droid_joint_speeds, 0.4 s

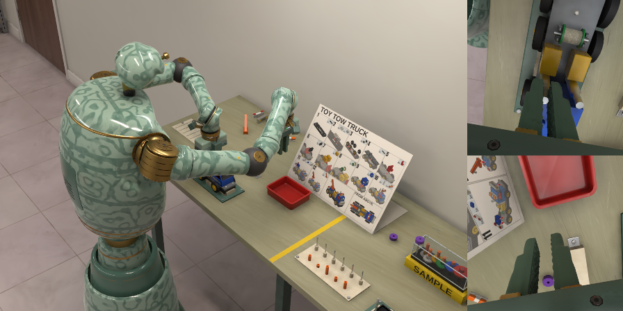R joints 79 9 -53 64 108 -140 -4, 602 -96 152, 0 -1 -100, -98 -18 0, 14. L joints 95 16 -98 115 113 -101 52, 369 11 101, 0 0 -100, 98 18 0, 7. Torso joints 278. Base. Camera -390 -1591 1410, 38 72 -58, 88 -47 0

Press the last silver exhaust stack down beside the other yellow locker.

[0.00, -0.01, 0.01, -0.02, -0.02, 0.01, -0.02, 0.87, -0.08, -0.01, -0.03, -0.05, -0.09, 0.03, -0.04, 1.00, 0.000, 0.000, 0.000, 0.000]
